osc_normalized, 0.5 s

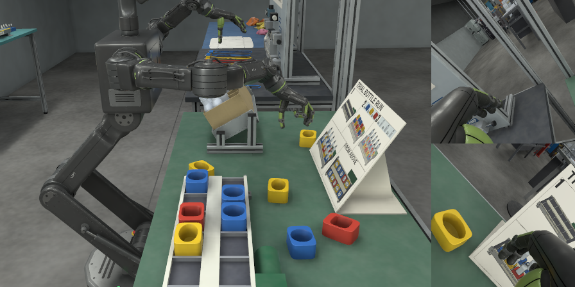R 583 -120 126, 5 -4 -100, 98 19 4, 68, tips 15 5 125, 24 88 126, 7 89 125, -10 40 67, -22 39 60. L 374 414 336, 29 11 -95, -89 -32 -31, 96, tips 15 12 123, 21 -106 124, 4 -106 125, -13 -107 122, -28 -104 102. Base. Camera 365 -1531 654, -3 92 -39, 100 3 -2

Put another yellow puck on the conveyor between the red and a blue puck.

[0.343, 0.624, -0.135, 0.067, 0.050, -0.481, -0.43, 0.000, 0.000, 0.000, 0.000, 0.000, 0.000, 0.000, 0.000, 0.000, 0.000, 0.000, 0.000, 0.000, 0.000, 0.000, 0.002, 0.003, -0.002, 0.000, 0.000, 0.000, -1.00, 0.000, 0.000, 0.000, 0.000, 0.000, 0.000, 0.000, 0.000, 0.000, 0.000, 0.000, 0.000, 0.000, 0.000, 0.000, 0.000, 0.000, 0.000]
